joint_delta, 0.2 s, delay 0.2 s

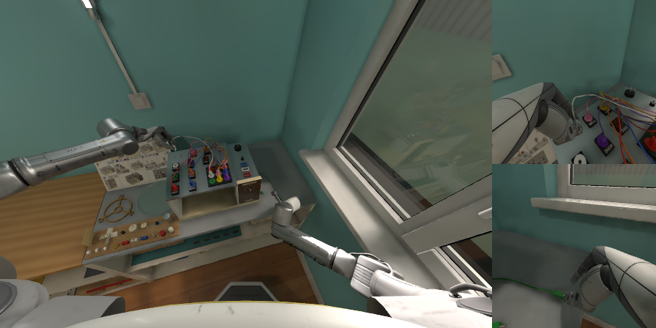R joints 14 23 -56 79 -23 -74 149, 579 -217 812, 48 16 -86, 32 -95 0, 10, tips 16 32 134, 17 70 135, 7 47 80, -11 43 71. L joints 44 72 -59 100 68 -29 51, 698 343 1115, 3 -45 -89, -100 2 -4, 0, tips 17 -40 134, 19 -61 135, 7 -49 68, -11 -46 60. Torso joints 940. Base. Head 0 49. Camera 134 2 1636, 66 0 -75, 0 -100 0

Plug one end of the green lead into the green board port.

R502500501499506499494499t500500500i500500500m500500500r500500499 L489516504507506503502501t503472488i504528486m500500500r500500500 B500500500 E499500
